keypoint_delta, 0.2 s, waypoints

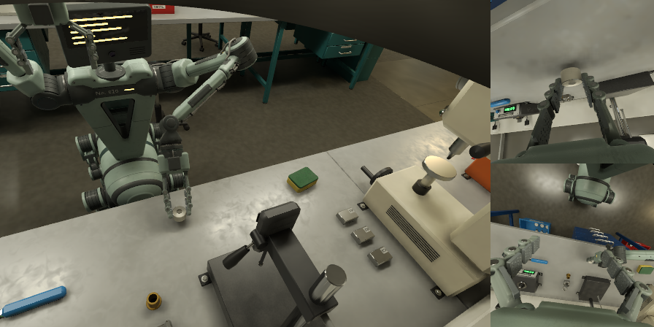R -372 366 607, 0 100 0, 90 0 43, 116. L -99 693 473, 20 71 -68, 96 0 29, 37. Camera 736, 10 71 70, 99 -13 0

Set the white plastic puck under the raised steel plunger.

R500500500 L526465484489500496508500502
